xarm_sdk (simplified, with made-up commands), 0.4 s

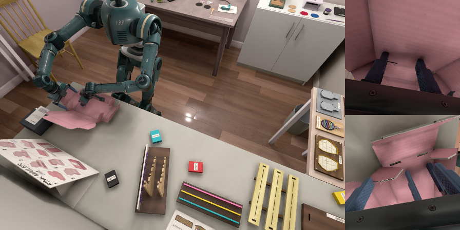R 547 -87 76, -26 11 -96, -96 -10 25, 110. L 490 -48 18, 7 -57 -82, 99 12 0, 50. Base. Camera 884 806 976, -49 -26 -83, -47 88 1
right.set_servo_cartesian([547.5, -87.4, 75.8, 165.4, 7.5, -86.0])
right.set_gripper_position(850)
left.set_servo_cartesian([490.1, -48.1, 18.1, 179.8, 35.1, 96.8])
left.set_gripper_position(385)
base.move(0.0, 0.0, 0.0)

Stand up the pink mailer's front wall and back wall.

right.set_servo_cartesian([513.6, -92.0, 73.9, 165.3, 7.6, -86.0])
left.set_servo_cartesian([489.5, -49.2, 2.3, 179.8, 34.1, 96.5])
base.move(0.2, 0.1, 0.0)
